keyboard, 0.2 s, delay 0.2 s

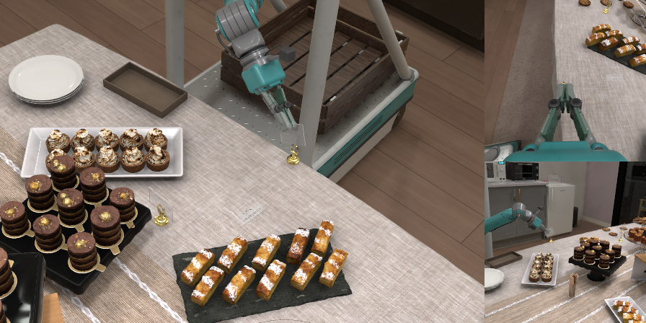R 144 996 1123, 47 62 -63, -71 -16 -68, 1. Camera 1828, 4 70 71, 100 -5 0

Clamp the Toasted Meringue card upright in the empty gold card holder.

> x1
